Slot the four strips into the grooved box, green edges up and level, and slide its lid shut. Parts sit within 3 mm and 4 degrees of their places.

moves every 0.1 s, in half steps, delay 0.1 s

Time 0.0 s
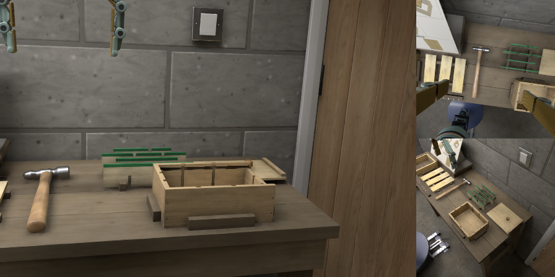C514 R431518486500600500597500526176e427358395

hold
R506502499
R516506500
R539516502
R571528501
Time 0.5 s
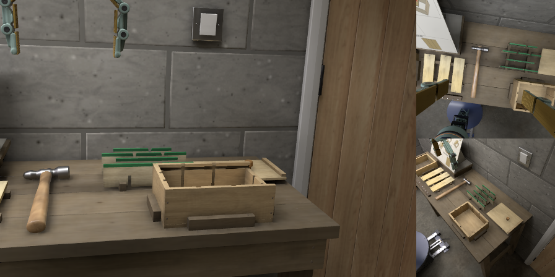C514 R435519486500600500597500526176e429359396

R596538501
R607542502
R610544502
R614544501
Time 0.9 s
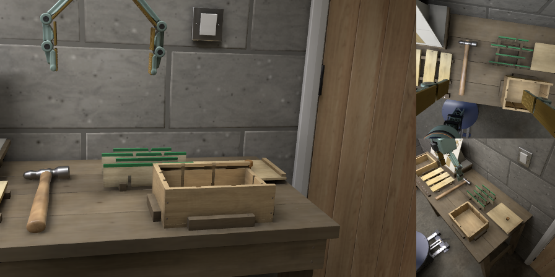C514 R456528487498600499597502526176e440363402

R615544502
R615544502
R610542502
R603540502
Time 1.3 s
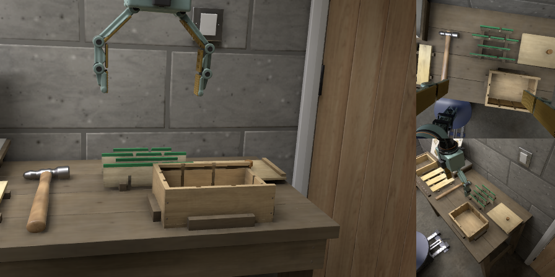C514 R480537487498600499597502526176e454369409

R578530502
R548518501
R521508500
R506502499
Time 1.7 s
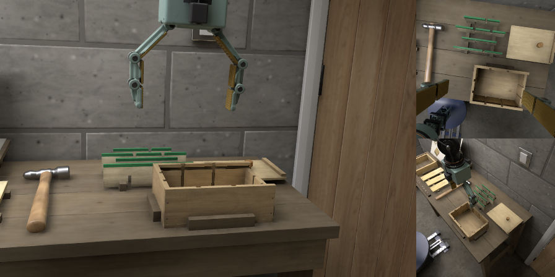C514 R492541487498600500597502526176e461372412

hold
hold
R498500508499494498460
R492500518500484500460
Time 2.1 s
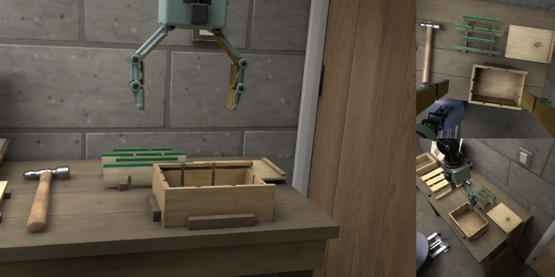C514 R492542488500600500596500527176e460372412

R481500537500466500460
R472500554500446500460
R464500569500434500460
R461500575502428499460
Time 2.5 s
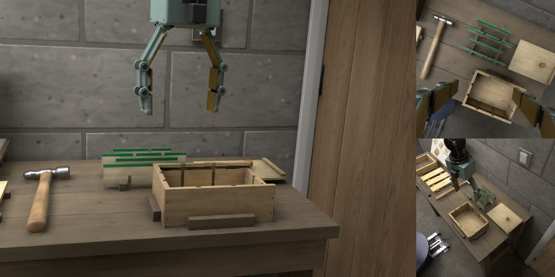C514 R486541498500600499580501559124e458376418

R459502576503426501460
R460502578503426501460
R461500575503428501460
R461500575503426501460
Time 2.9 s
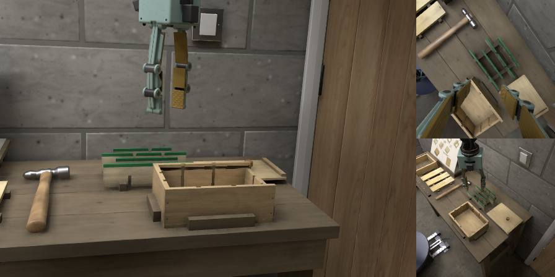C514 R478541514500600499537501593066e453382427

R461508575503426501460
R463520574503430501467
R466542564503440501500
R476562549504454503500
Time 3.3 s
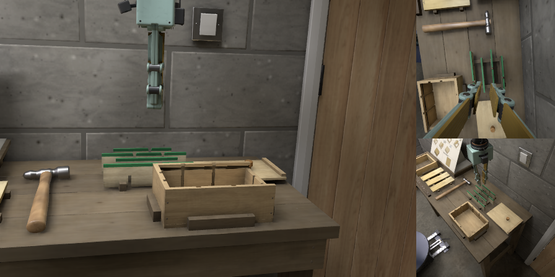C514 R470546529501600498487502599019e449391438

R487580527505472502500
R496586509
R498582501
R502574499
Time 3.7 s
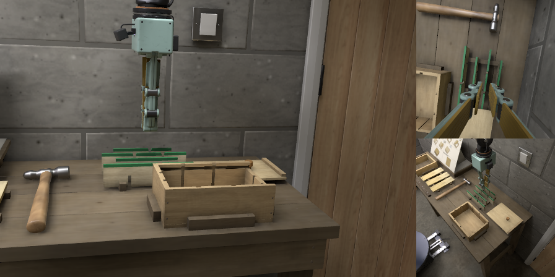C514 R468563533500600499474501597019e450400447

R501552497503500501500
R502526499
R500510500
hold
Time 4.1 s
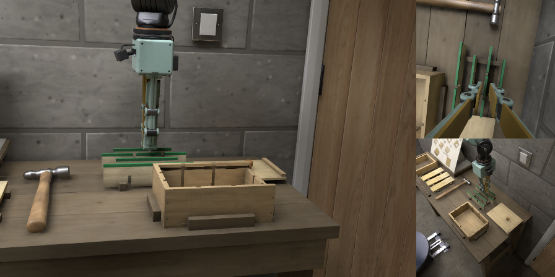C514 R468570533500600500474500597019e451404450

hold
hold
R500506500
R500514500
R500528500
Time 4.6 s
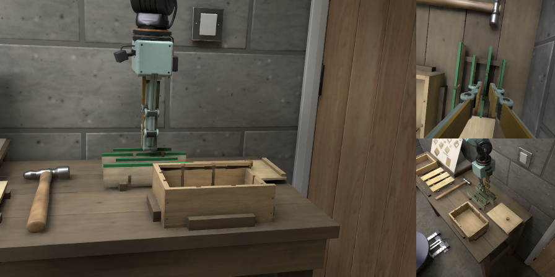C514 R468571533500600500474500597019e451405450

R500536500
R500532500
R499520498
hold
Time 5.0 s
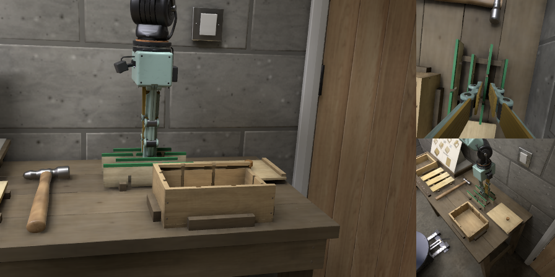C514 R468578533500600500474500597019e451408453

R500502500
hold
hold
R500500500500500500481
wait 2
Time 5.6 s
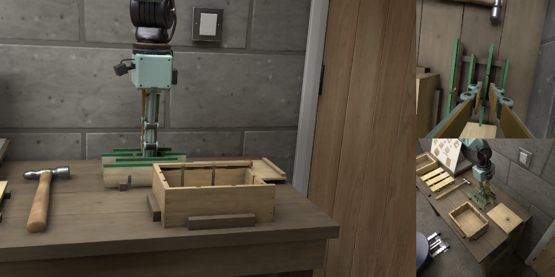C514 R468578533500600500474500597019e451408453

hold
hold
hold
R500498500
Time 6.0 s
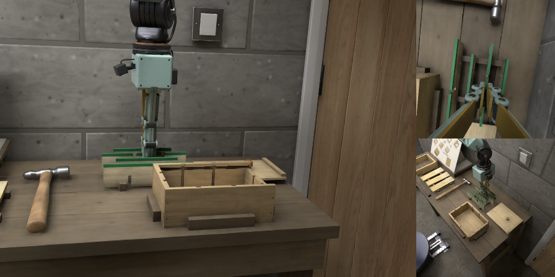C514 R468578533500600500474500597004e451408453

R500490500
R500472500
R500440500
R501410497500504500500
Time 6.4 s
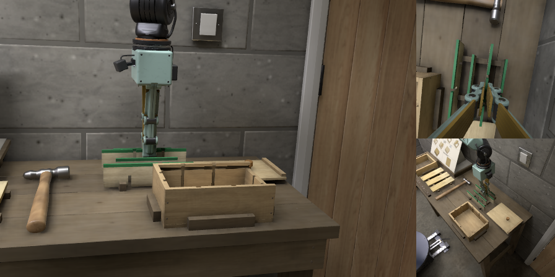C514 R468572533500600501474499597006e451404450

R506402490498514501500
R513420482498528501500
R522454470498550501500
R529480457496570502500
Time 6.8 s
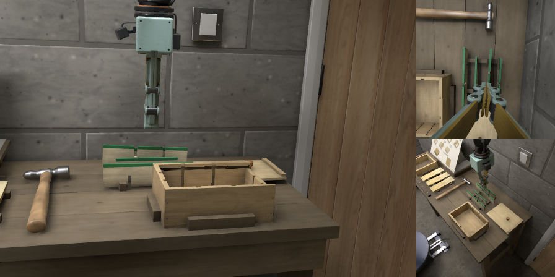C514 R470555529500600501495499600000e451394441

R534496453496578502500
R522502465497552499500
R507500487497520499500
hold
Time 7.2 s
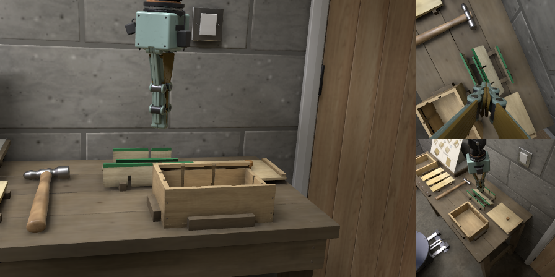C514 R475555522500600501533499594000e453391437

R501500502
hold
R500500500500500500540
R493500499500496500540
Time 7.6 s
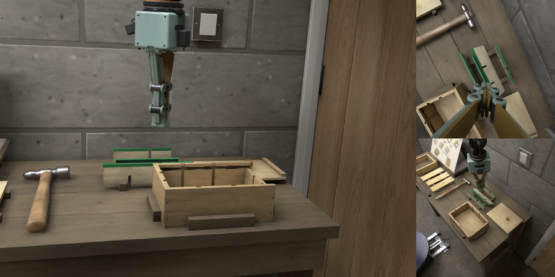C514 R475555522500600500533500595000e453391438

R483500498500490500540
R455500497500476500540
R421500497500458500540
R395510495500444500527
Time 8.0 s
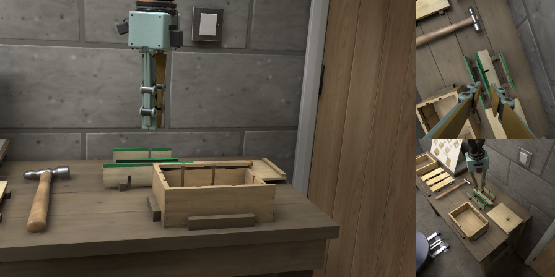C514 R466555522500600500515500599039e448390437

R387526492500438500500
R406546494500446500500
R432562496500462500500
R465558498499480503500
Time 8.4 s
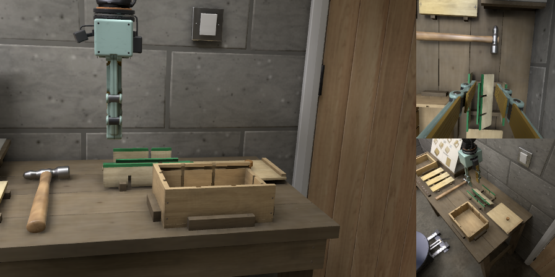C514 R446563521502600500477500597052e437392441

R487538498
R499516498
hold
hold
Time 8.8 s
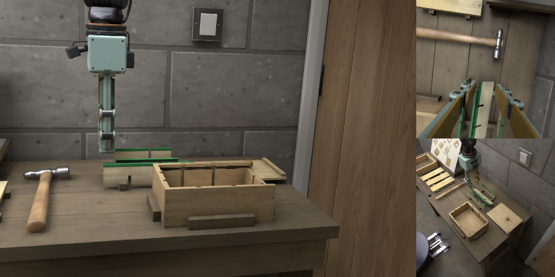C514 R444569520500600500474500597052e436395444

hold
R501506502
R499514503
R499532503
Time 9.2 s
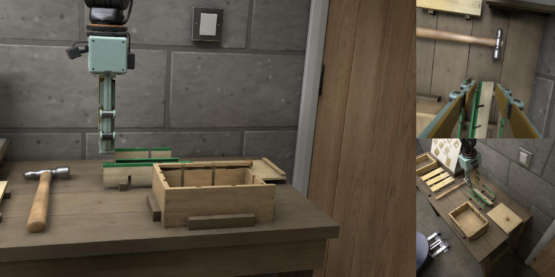C514 R444570521500600500474500597052e437396445

R500544500
R500550500
R500544500
R499528503
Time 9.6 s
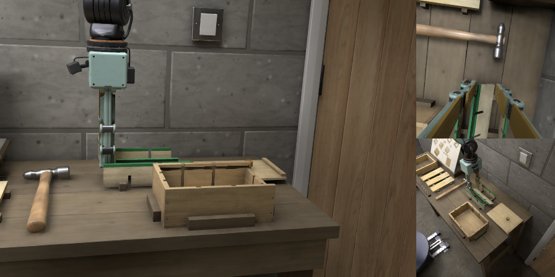C514 R444579521500600499475501597052e437401450

R498514505
R496496509
R496490514
R497484515
